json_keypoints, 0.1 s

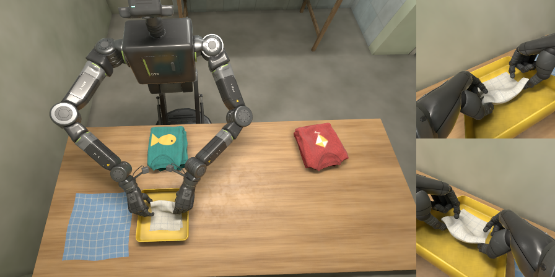R 653 -80 38, 19 39 -90, 97 9 25, 15, tips 15 25 124, 15 68 125, 6 43 74, -10 40 66, -21 39 59. L 650 24 38, 18 -40 -90, -96 11 -24, 15, tips 15 -26 125, 15 -68 125, 7 -44 74, -10 -40 66, -21 -39 59. Base. Camera 802 171 1074, -42 2 -91, 5 100 -1
{"right": {"points": [630.2, -127.0, 146.3, 636.4, -81.3, 34.1, 670.5, -78.2, 42.8], "thumb": [14.8, 25.5, 124.3], "index": [15.4, 68.1, 125.1], "middle": [6.5, 43.4, 74.4], "ring": [-9.9, 40.0, 66.0], "little": [-21.5, 39.2, 59.2]}, "left": {"points": [628.7, 72.0, 146.0, 633.1, 26.2, 33.7, 667.1, 22.2, 42.2], "thumb": [14.6, -25.6, 124.6], "index": [15.2, -68.1, 125.4], "middle": [6.6, -43.7, 73.9], "ring": [-9.8, -40.1, 66.1], "little": [-21.4, -39.1, 59.2]}, "base": [0.0, 0.0, 0.000]}

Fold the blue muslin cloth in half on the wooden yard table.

{"right": {"points": [630.5, -126.4, 146.9, 635.3, -81.1, 34.6, 669.3, -78.0, 42.7], "thumb": [15.0, 25.2, 124.3], "index": [15.3, 68.3, 125.1], "middle": [6.4, 43.2, 73.8], "ring": [-9.9, 40.3, 66.1], "little": [-21.0, 39.5, 58.3]}, "left": {"points": [628.8, 72.2, 146.4, 631.8, 26.5, 34.0, 666.5, 22.4, 42.4], "thumb": [14.7, -25.4, 124.6], "index": [15.2, -69.1, 125.4], "middle": [6.5, -43.8, 74.0], "ring": [-9.8, -40.2, 66.3], "little": [-20.8, -39.4, 58.4]}}
